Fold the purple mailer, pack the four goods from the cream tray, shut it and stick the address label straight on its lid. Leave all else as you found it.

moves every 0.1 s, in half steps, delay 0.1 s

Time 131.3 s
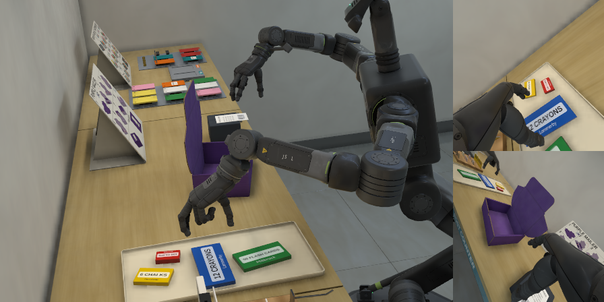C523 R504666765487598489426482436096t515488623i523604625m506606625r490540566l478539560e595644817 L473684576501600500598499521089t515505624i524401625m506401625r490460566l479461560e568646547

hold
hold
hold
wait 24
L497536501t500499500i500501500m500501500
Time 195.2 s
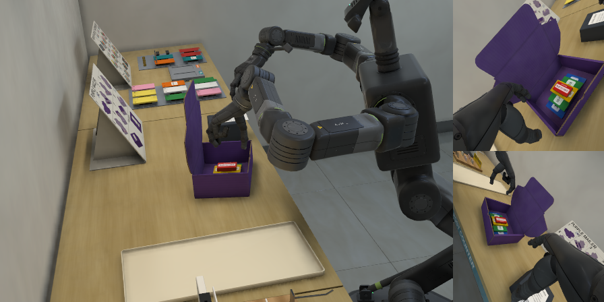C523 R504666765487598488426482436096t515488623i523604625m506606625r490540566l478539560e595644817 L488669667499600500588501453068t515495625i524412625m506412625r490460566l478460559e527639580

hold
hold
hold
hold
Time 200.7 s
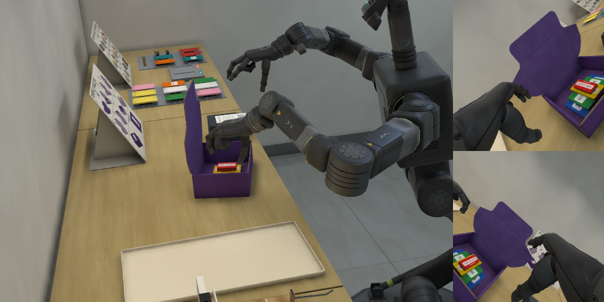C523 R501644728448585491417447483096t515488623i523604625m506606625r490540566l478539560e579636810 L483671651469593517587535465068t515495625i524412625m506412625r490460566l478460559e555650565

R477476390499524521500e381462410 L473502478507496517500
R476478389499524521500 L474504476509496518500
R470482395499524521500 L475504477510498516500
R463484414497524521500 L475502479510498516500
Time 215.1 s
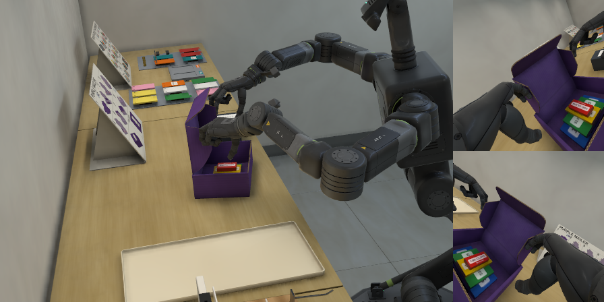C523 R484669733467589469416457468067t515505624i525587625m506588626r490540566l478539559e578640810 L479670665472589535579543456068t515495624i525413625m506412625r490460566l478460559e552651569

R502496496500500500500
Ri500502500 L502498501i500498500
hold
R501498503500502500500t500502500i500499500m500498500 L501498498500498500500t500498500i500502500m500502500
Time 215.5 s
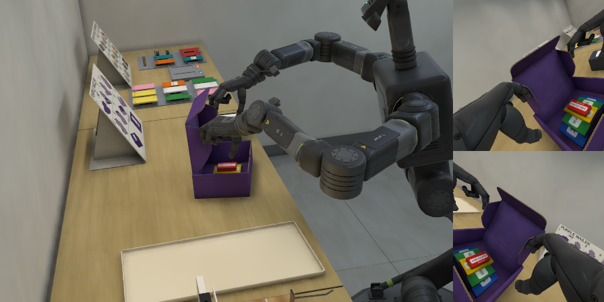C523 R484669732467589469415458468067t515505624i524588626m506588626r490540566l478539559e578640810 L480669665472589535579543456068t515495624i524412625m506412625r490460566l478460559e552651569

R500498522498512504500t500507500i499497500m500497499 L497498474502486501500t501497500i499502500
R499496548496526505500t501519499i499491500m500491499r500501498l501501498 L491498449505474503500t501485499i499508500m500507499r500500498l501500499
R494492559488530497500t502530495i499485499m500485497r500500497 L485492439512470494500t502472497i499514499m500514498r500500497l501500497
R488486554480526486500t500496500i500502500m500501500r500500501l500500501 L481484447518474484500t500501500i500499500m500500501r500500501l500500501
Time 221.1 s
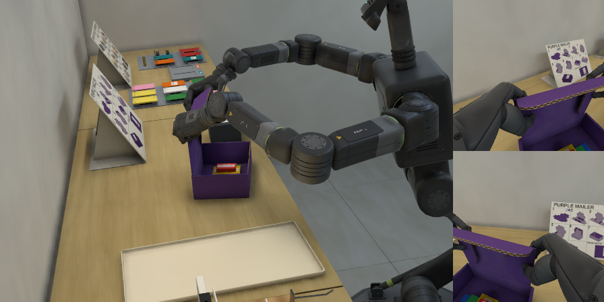C523 R462664723482581444402484508002t516540622i523557624m506556623r490543556l478541551e559637795 L458665677491581558598516493003t515464622i523445624m506447623r490457556l478458551e537650588

Rt500511496m500494498 Lt500493498i500504499m500504499
Rt500511496i499495499 Lt500493498
Rt500512496m500494499
Lt500490497i499504499m499505498
Ri499495498m500494498 Lt501488496i499505498m499506497
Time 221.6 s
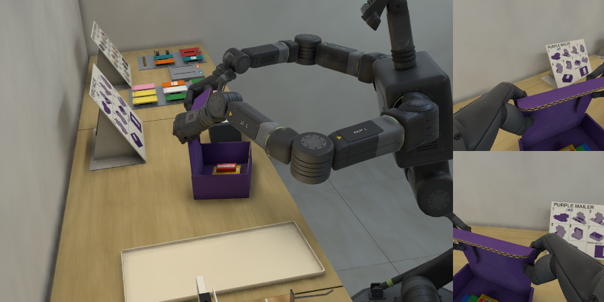C523 R462664723482581444402484508001t515540622i523556624m506555624r490543556l478541551e559637795 L458665677491581558599516493003t515464623i523446624m506447624r490457556l478458551e537650588

Rt500510497i500496499m500495498 Lt500490497i499504499m499505498
R508498502t500503499i500498500m500498499 L508498497t500497499i500501499m500501499
R513498504t500499500i500501500m500501500 L512498494t500501500i500499500m501499500
R515498510i500502500m500502500 L512498488t500502500i500498500m501498500
R515498516t500499499 L509498482t500502500i500498500m501498500
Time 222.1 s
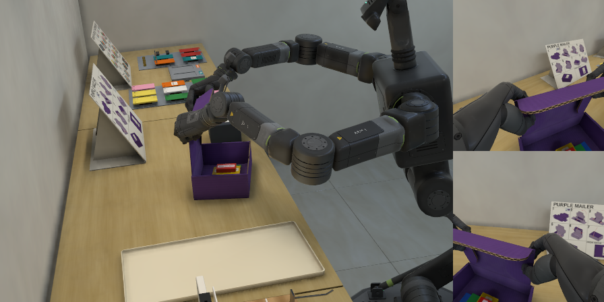C523 R464664724482581444402484508008t515536623i523560625m507559625r490543556l478541551e560637796 L460665675491581558598516493010t515468623i523443625m507444625r490457556l478458551e538650587

R514500527t500500499i500501499m500501499 L508500475t500501500i500498500m500499500
R513502537t500496499i500504499m499505499r500499501l500499501e518498518 L507502472500502500500t500504500i500494500m500494500r500501501l500501501
R513500553t500487501i500512500m499513500r500499502l501497503 L506500465t500512500i500486500m500484499r500501502l500500503
R512498563t500480502i500520500m500518501r500498506l500498505 L505500456t501517500i500483500m499480499r500502506l500501504
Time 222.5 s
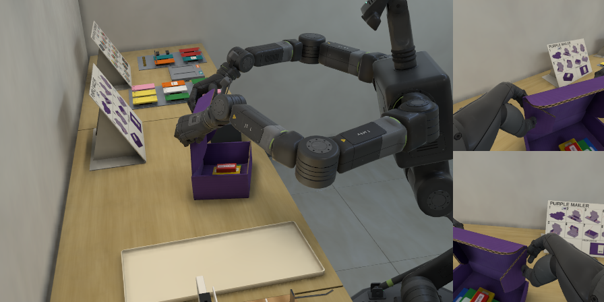C523 R466665731482581444402484508018t515532623i524565625m506564624r490542557l478540552e564637800 L461665670491581558598516492022t514473624i523436625m507437625r490458557l478459552e540651583

R514496569504500500500t500479502i500522500m500519501r500499504 L503498437t501513500i500488500m499487500r500501504l501502506e524498463
R520490560511498501500t500485500i500513500m500514500r500499506l500500503 L499498422t500504501i500495501r500501507
R536462532522498500500t500491500m500508500r500499505l500501503 L495496431496506505500t500498501m500501501r500501505l500500502
R551434500531498499500 L494496457493516510500i500501500r500501503l500500502
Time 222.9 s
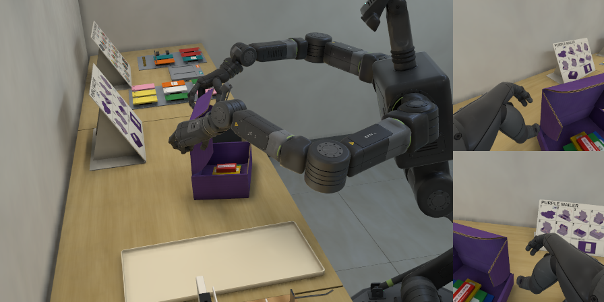C523 R471661742483586452402483505060t515510624i524585625m506584625r490540565l478539557e570637805 L460665657491582557598518489044t515483624i523424626m506424625r490460565l478460558e546651576

R552412478538498500500l501500502e504432491 L491498476490522513500r500500502
R542408467538498498500r500500501 L491498482489526515500t500499500r500500501
R520408443535498492500l501500501 L493496488488528516500
R502416421534496485500l500500501 L492498489486528515500
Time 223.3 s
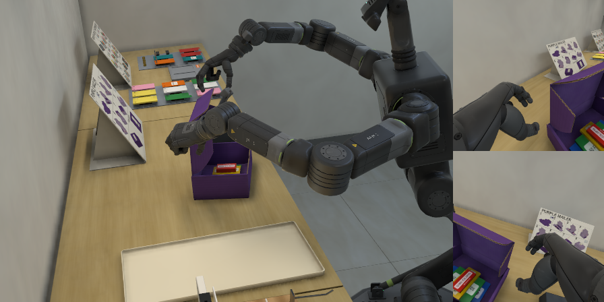C523 R478646737484595472401484501061t515509624i524585625m506585625r490540566l479539559e569624800 L458665653493585553593525473042t515482625i523425625m506425625r490460566l478460559e546652576

R485426402531496482500 L492498489486528515500l501501500
R476440398528496482500e430426369 L494498490486528515500
R474464406522496486500 L496496494487528518500
R473482423515496492500 L497494496487528518500
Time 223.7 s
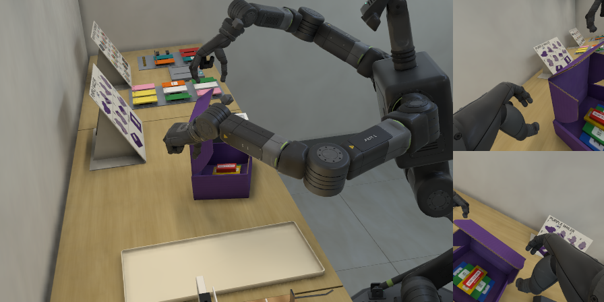C523 R473634717498600492400497496061t515509624i524585625m506585625r490540566l479539559e556610777 L456666651492589545581532451042t515482625i523425625m506425625r490460566l479461559e544653578

R469498434510498494500 L497496496488528516500
R464502441507498494500 L498496499486528515500
R460504443507498494500 L498498499486528515500
R458506449507498494500 L500496500486526515500
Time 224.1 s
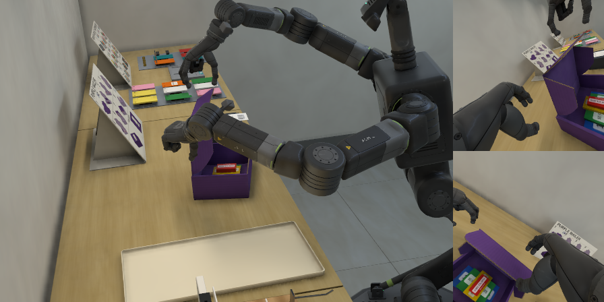C523 R466635706502600496400502494061t515509624i524585625m506585625r490540566l479539559e548609759 L455665650491592539568534436042t515482625i523425625m506425625r490460566l479461559e541654582

R459508456506498496500 L502496501489524515500
R463510467505498498500 L502496501490522513500
R472506480503498499500 L503496504491516509500
R483504490 L503496504495510506500
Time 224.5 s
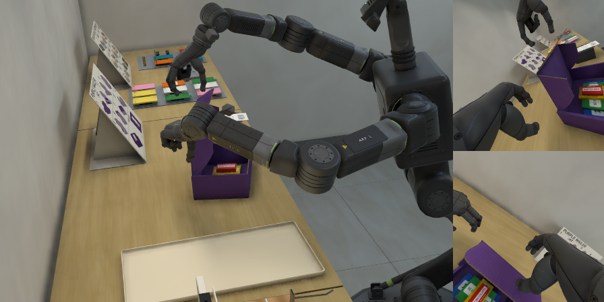C523 R459637698505600500400505493061t515509624i524585625m506585625r490540566l479539559e544612741 L455666650489593534555534424042t515482625i523425625m506425625r490460566l479461559e539653585

R495500497500500500500
hold
R504498502
hold
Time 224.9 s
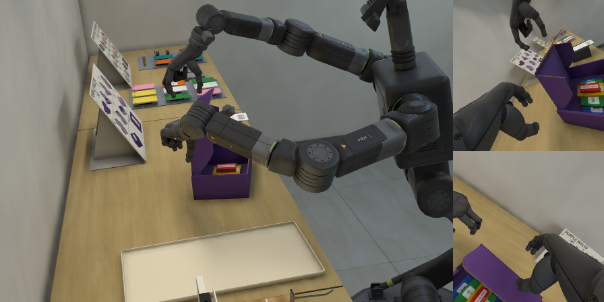C523 R457637698505600500400505493061t515509624i524585625m506585625r490540566l479539559e544613739 L455665650488593534553535423042t515482625i523425625m506425625r490460566l479461559e539653585

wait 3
R505500504 L503496504
hold
R505498504
hold
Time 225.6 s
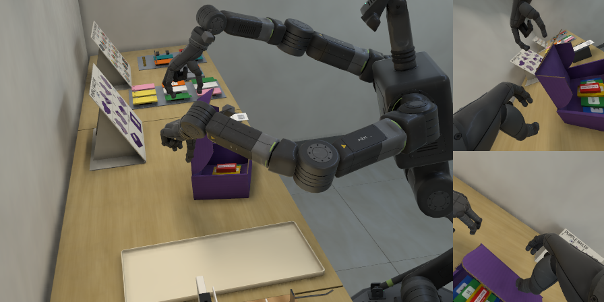C523 R457637698505600500400505493061t515509624i524585625m506585625r490540566l479539559e543613739 L455665650488593534553535423042t515482625i523425625m506425625r490460566l479461559e539653585

hold
R516510503 L502498505t500495500i500504500m500505500
R530524503e503494546 L501500507
R539530506500502500500e508492557 L502500510t500495500i500504500m500505500
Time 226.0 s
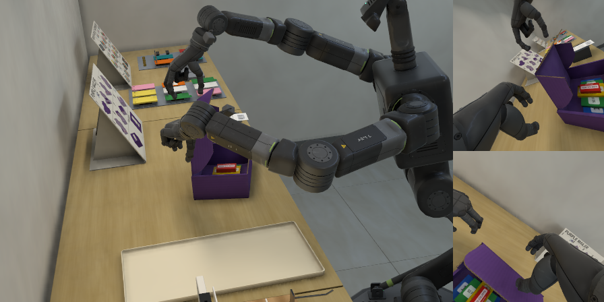C523 R461641698505600501400505493061t515509624i524585625m506585625r490540566l479539559e544612744 L455666651488593534553535423034t515478625i523429625m506429625r490460566l479461559e539653585

R545526504e508496553 L502500510t500495500i500504500m500505500
R554522499 L503500508t500495500i500504500m500505500
R559522497 L501502507t500495500i500504500m500505500
R561522498 L501502507t500495500i500504500m500505500
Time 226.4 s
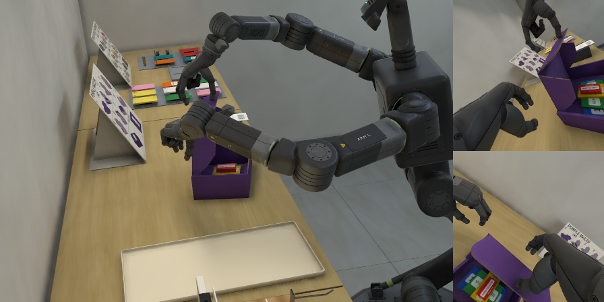C523 R469645698505600500400505494061t515509624i524585625m506585625r490540566l479539559e546611755 L455666652488593534553535423025t515473625i523433625m506435625r490460566l479461559e539653586

R559524497 L500500509t500495500i500504500m500505500
R556528498 L500500509t500495500i500504500m500505500
R554532499e510498529 L501500507500502500500t499495500i500504500m500505500
R551538500 L501500507t499495500i500504500m500505500
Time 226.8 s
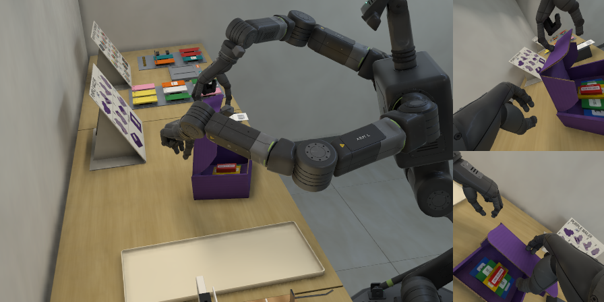C523 R480650697504600500400504493060t515509624i524585625m506584625r490540566l479539559e549610763 L455667653488593534553535422013t515467625i523438625m506441625r490460566l479461559e538654587

R547548498501500498500i500500501 L498500508t500495500i500505500m500505500
R545556499500500500500 L498502508t500495500i500505500m500505500
R541562502501500503500m501504501 L497502507t500495500i500505500m500505500
R539566503501500507500i501507501m501506502 L498502508t500494500i500505500m500504500
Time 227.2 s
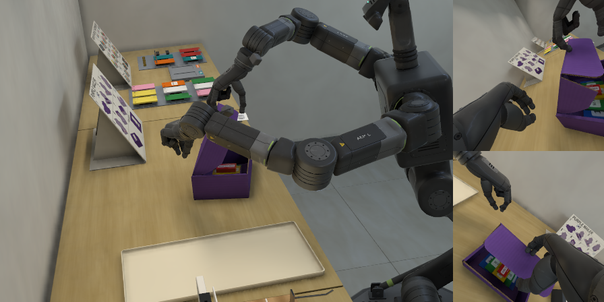C523 R490657696500600499400500493054t515509624i523578625m506579624r490540566l479539559e551611769 L455667654489593534552535422002t515462625i523443625m506447626r490460566l479461559e537654588

R534564503500500513500i501509501m501509502 L496500509i500505500
R532554502499500520500i501508500e507506519 L498498508t500498499i500503500
R533540500500500524500i500505500m500505501 L502496505499500502500t500494498i500502499m500504498r500500499e498492499
R526526501499500520500 L505496503t501488496i499504498m500506497r500500497l500499498
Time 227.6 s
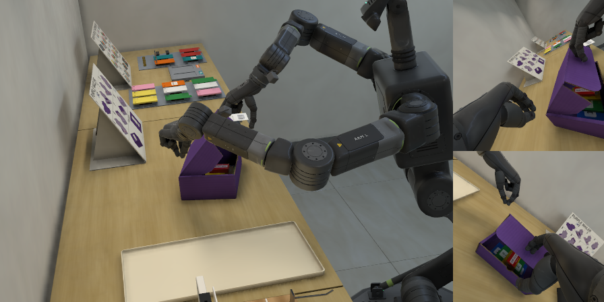C523 R496668696487599500401487493063t515509624i524587626m507587626r490540566l479539559e552612773 L454668656489594534552534422000t515458624i524448625m506449626r490460566l479461559e537654589

R517516501498500513500 L504496502t501484494i498506497m499508496l501500497
R506510501499500506500i500498499m499500500 Lt500493498i499502499m499503498r500500497l501500497
Ri500497499 Lt500497499i500501500m500502499r500500497l501500498
Ri500497500 Li500501500m500502499r500500497l500500498
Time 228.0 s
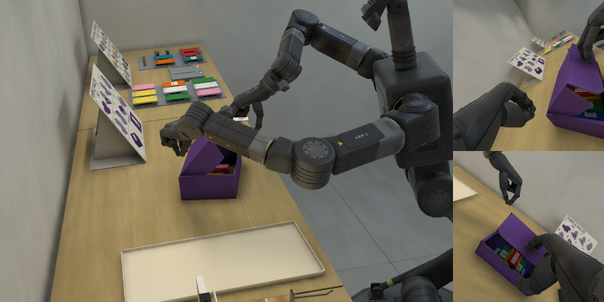C523 R498670696480598499402480493062t515509624i524586625m506586626r490540566l479539559e552613774 L454668656488593533552535422000t515457624i524447625m506449625r490460561l479461555e537653589

Rm499500500 Lr500499498l500499499
Ll500499499
Rm500499500 L492500525
L473504565
L463508600500502500500
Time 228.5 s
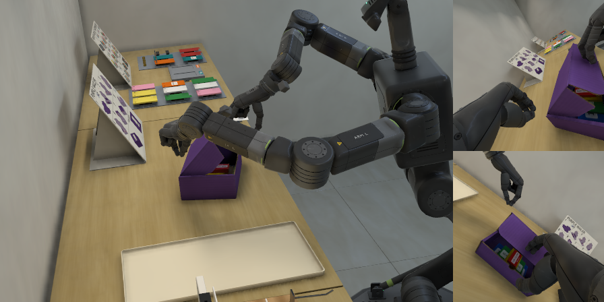C523 R498670696480598499402480493061t515509624i524585626m506585625r490540566l479539559e552613774 L452668661488593534552535422000t515457624i524447625m506449625r490459560l479460554e535653593

L464514607
L471518603
L479522596
L487526593499500502500
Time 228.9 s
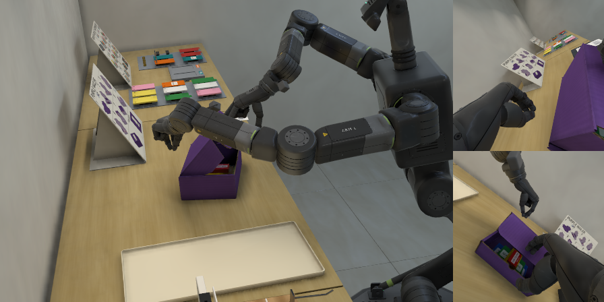C523 R497670696480598499402480493061t515509624i524585626m506584625r490540566l479539559e552613774 L445672681489594534552534421000t515457624i524447625m506449625r490459560l479460554e529652612

Ri500500499 L496534591
L502542580e496508560
L505546560
Rm500501500 L504548537
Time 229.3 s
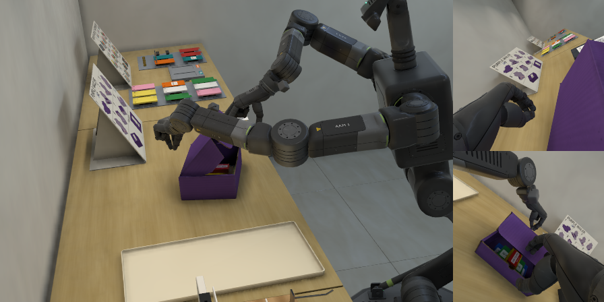C523 R497670696480598499402480493061t515509624i524585625m506584625r490540566l479539559e552613774 L444680697489594533551534421000t515457624i524447625m506449625r490459560l479460554e528654624

L503554521
L506548512
L508538506
Ri500500501 L511526501
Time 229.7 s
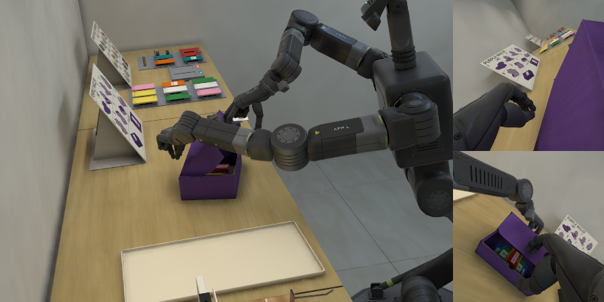C523 R497670696480598499402480493061t515509624i524585625m506584625r490540566l479539559e552613774 L445691700488594533551534421000t515457624i524447625m506449625r490459560l479460554e528659626

L517516497
L517508497
Rm500502501 L512502499
hold
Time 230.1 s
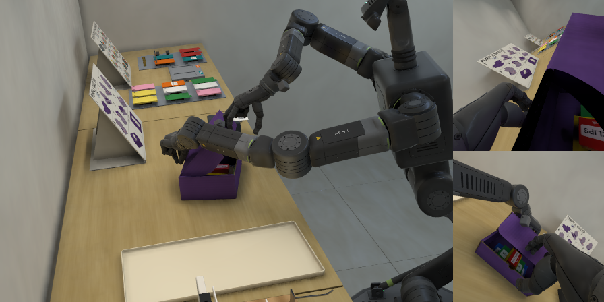C523 R498670696480598499402480493061t515509624i524584626m506585625r490540566l479539559e552613774 L447693700488594533551534421000t515457624i524447625m506449625r490459560l479460554e529662623

L503498499
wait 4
L502496496
Rm501502500
hold
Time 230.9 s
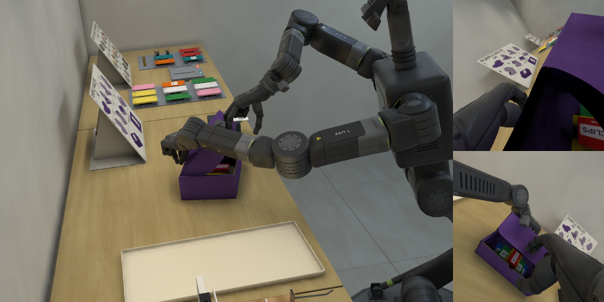C523 R497670696480598499402480493061t515509624i524585626m506585625r490540566l479539559e552613774 L447693700488594533551534421000t515457624i524447625m506449625r490459560l479460554e529662622

L502498501
hold
R500496500499500497500
R496482505501502489500m500502501
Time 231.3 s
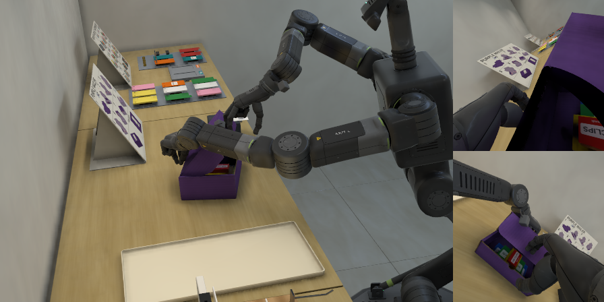C523 R497670696480598499402480493061t515509624i524585626m507585625r490540566l479539559e552613774 L447693700488594533551534421000t515457624i524447625m506449625r490459560l479460554e529662623

R490466506502502481500i500500499
R485456508501502479500
R481460507501502479500m499501500
R472464507501502480500
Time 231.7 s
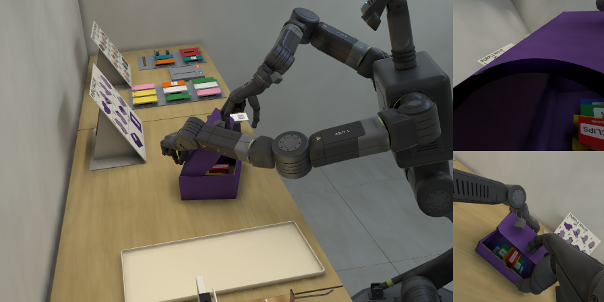C523 R495663698494600500400494495061t515509624i524584625m507585626r490540566l479539559e553611773 L447693700488594533551534421000t515457624i524447625m506449625r490459560l479460554e529662623

R465470503501500485500i500500501
R463482502
R463496502500500500500e489504481
R470506499
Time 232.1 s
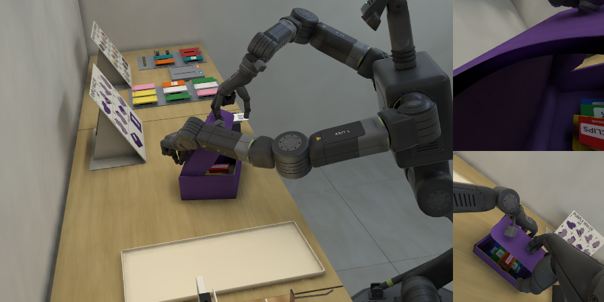C523 R488659698501600500400501494059t515509624i524582626m506583625r490540566l479539559e551611769 L447693700488594533551534421000t515457624i524447625m506449625r490459560l479460554e529662623

R476514495i500503500
R483524490500500504500i500505500m500505501
R491534487499500506500i501507499m501508501
R504542487498500513500i501509500m501511502
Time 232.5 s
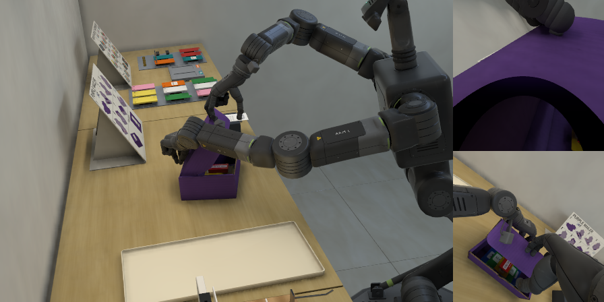C523 R485660697498600500400498495054t515509624i523578625m505578624r490540566l479539559e550612768 L447692700488594533551535421000t514456624i524447625m506449626r490459560l479460554e529662623

R514550489499500520500i502511500m502513502 Lt502498499m500502499
R517552493500498524500i502512500m502515502
R515550496499498521500i502513500m503517502 Lt503494497i499504498m499506497
R510544498498498514500i502514500m503518502 Lt503489495i499506497m499509495r499499499l500500499
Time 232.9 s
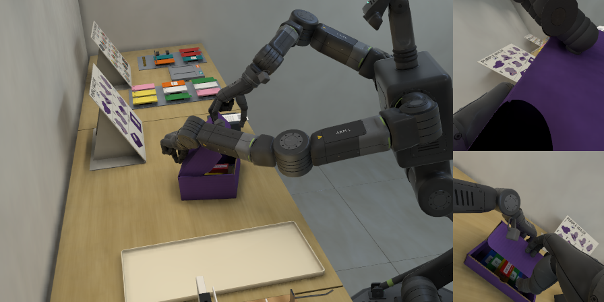C523 R488665696481598500402481496055t515509624i523580625m505578624r490540566l479539559e551613771 L447692700488593533551535421000t513454623i524447625m506447626r490459560l479460554e528662624

R504536497497498505500i502513500m504517502e497510505 Lm499509496r500499498l500499498
Rm503516502 L504502500t503489497m500509496r500499497
R495524496i501510500m503514502 Lt503490497l500499498
Ri501507500 Lr500499498
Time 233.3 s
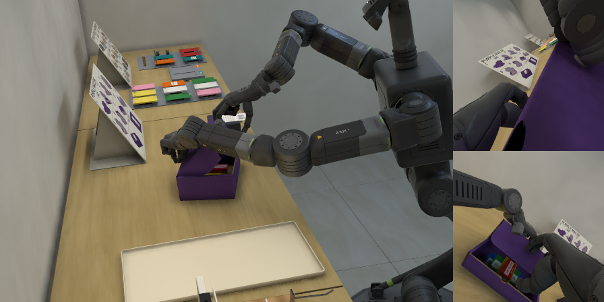C523 R489667696472596499404472496063t515509624i524587625m507586625r490540566l479539559e551613771 L447692699488593533551535422000t514452623i524447625m505447626r490458558l479459553e529662623

Rm502511502 Lm500510495
Ri501504499 Lr499499499l500500499
Rm502509502 L502502501
R496520498502498492500i500502500m502509502 L493496501
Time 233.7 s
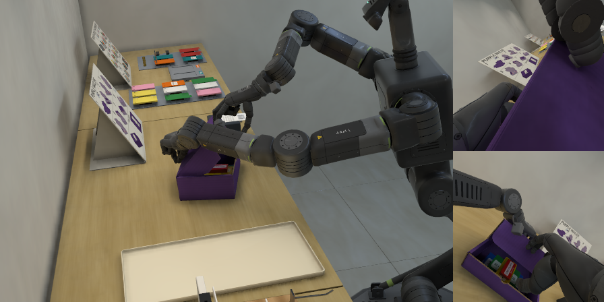C523 R489668696472596499404472496064t515509624i524589625m507587625r490540566l479539559e551613771 L447692699488593533552535422000t514452623i524446625m506447626r490457557l478458551e529662624

R496518498i500501500m502509502 L486490502
R496512498i499498500m502507501 L482480500t502491496
R503496499499498497500i499495500m500503501 L487468496t501494498i498504499m499507497r500500499
R509492500i499495500m499500500 L495446487t501492496i498505498m499507496
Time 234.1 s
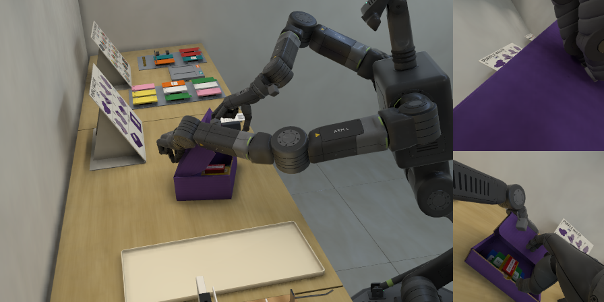C523 R488670696474597500404474495067t515509624i524588625m508593627r490540566l479539559e550614771 L443689699489594533551534421000t515453623i524447625m506448626r490457556l478458551e528658628

R509492500m499498500 L501434474t501490496i498506498m499508496
R504494500m499497499 L501432452t501489496
R503496499500502500500m499496499 L500438431t502489496
R502494501499502502500m498496499 L498448406e502474441
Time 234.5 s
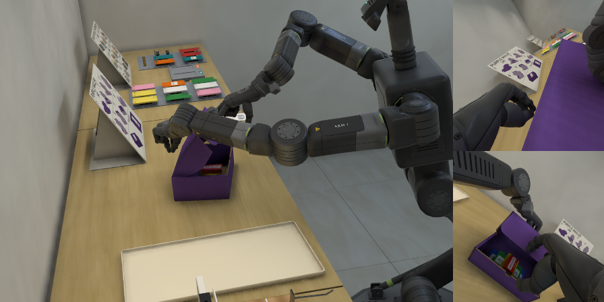C523 R489668696474596499404474495063t515509624i523585625m508589626r490540566l479539559e551613772 L442677691488594533551534421000t515453623i524447625m505449626r490457556l478458551e528653623

R504494500m498497500 L501454392t502490496r500499500
R504492502m499498500 L504464385t501499499i500501499m501503498r500499499l500499499
R504494500m499499500 L508470386t501500499i500501500m500502499r500500501l501500501
R504494502499500502500m500499500 L508480386t501500499r500501502l501501502
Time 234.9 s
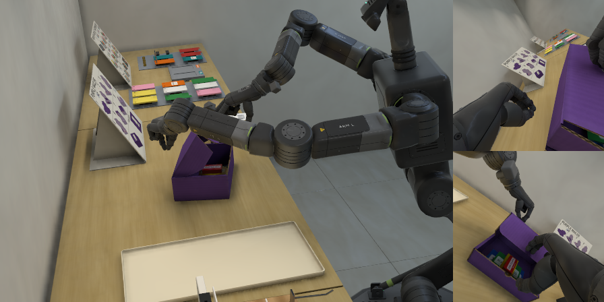C523 R489667696473596499404473496061t515509624i523585625m506585626r490540566l479539559e552613772 L442670672488593533551535421000t515454623i524447625m506448626r490457556l478458550e530650608

R503488504501500498500 L511486392502504501500i500501500r500501503l501502503
R498472510501500485500 L525494415507512508500r500501503l500501503
R493450514501500474500 L537500440515520516500e526532437
R487426514501498470500m500501500 L546506460518524518500
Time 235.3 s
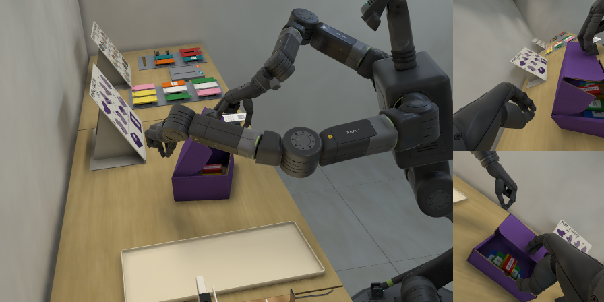C523 R489662697481598500402481496061t515509624i523585625m506584625r490540566l479539559e553611772 L446668651486591539544541420000t515456623i524447625m505449626r490458559l478460554e534654595

R483414507500498471500 L548508474520526518500r500500501l501500501
R477420502500498476500 L548510487520526514500
R467438500501500480500e489486457 L547514498522526510500
R453462500501500485500e482498454 L549518508523528507500
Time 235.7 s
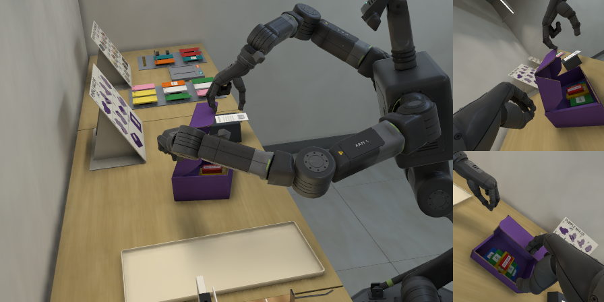C523 R486648698497600500400497494061t515509624i523585625m506585625r490540566l479539559e553607767 L454669648484584552527554420000t515456623i524447625m505449626r490458560l479460555e539663588

R443482499501500489500e478506449 L551522513523526507500
R437494497501500494500 L548522516522524506500
R439496498 L542520518518520504500i499501500
R456498499501500498500 L532514515514514502500
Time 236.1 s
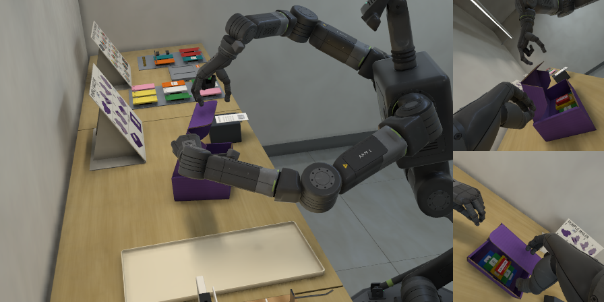C523 R474645697505600501400505494061t515509624i523585625m506585625r490540566l479539559e548609757 L464673651490574566511567427000t515456623i524447625m505449626r490458560l479460555e542671587

R475498501500500500500 L521508512509510500500i499501499
R491496500 L513502506
hold
L504498502
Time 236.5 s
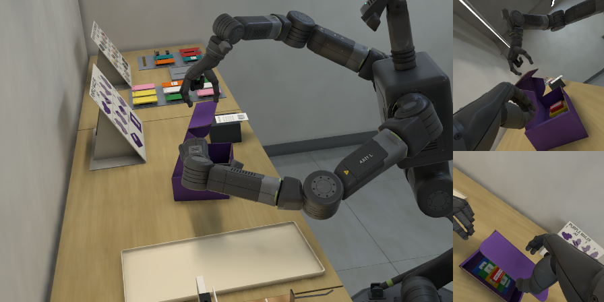C523 R469645697505600501400505494061t515509624i523585625m506585625r490540566l479539559e546610754 L467675653494570571506571430000t515456623i524447625m505449626r490458560l479460555e542674588

hold
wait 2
R503498504 L503498504
L502498505
hold
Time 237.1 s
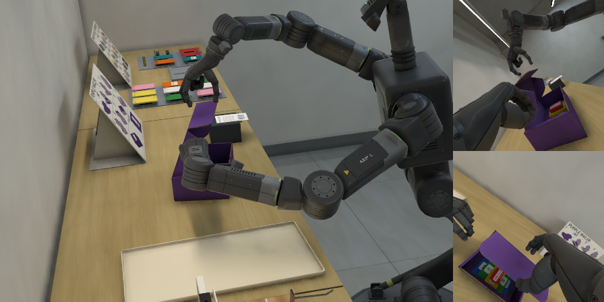C523 R469645697505600501400505494061t515509624i523585625m506585625r490540566l479539559e547610754 L467675653494571571506571430000t515456623i524447625m505449626r490458560l479460555e542674588

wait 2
R504498502 L504498502
R506498501 L508498502 B502500500
R513498502 L513498502 B505500500
R517498501 L518498500t500497500m501503499 B508500500
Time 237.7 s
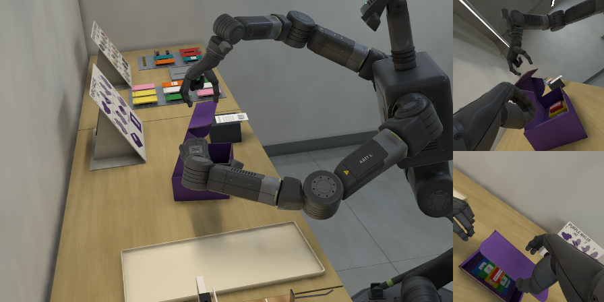C523 R469645697505600501400505494061t515509624i523585625m506585625r490540566l479539559e546610754 L468675653494571571506571430000t515456623i524447625m505449626r490458560l479460555e542674587

R521500501 L522498500 B510500500
R529498500 L529496500m500502499 B512500500
R533496500 L531496499t501498499 B514500500
R533496500 L533496500e521504475 B515500500
